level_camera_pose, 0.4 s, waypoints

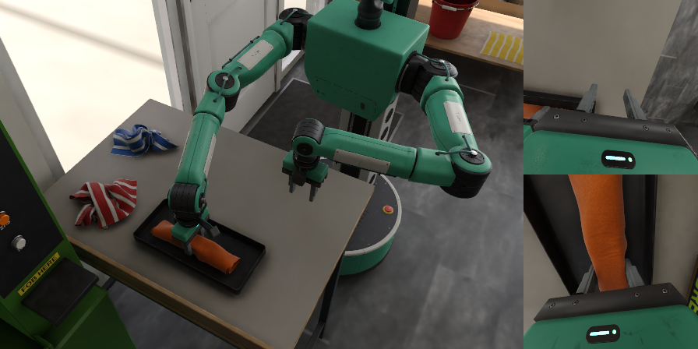R -192 1115 729, 0 100 1, -50 0 -87, 49. L 113 981 807, 0 100 0, 86 0 -50, 50. Base. Camera 1941, 0 75 66, 100 0 0
R452779432500600501450500413049 L528745452500600500586500450050 B500500500

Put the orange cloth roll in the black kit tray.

R451780431500600500450500413044 L528745452500600501586500450050 B501500500
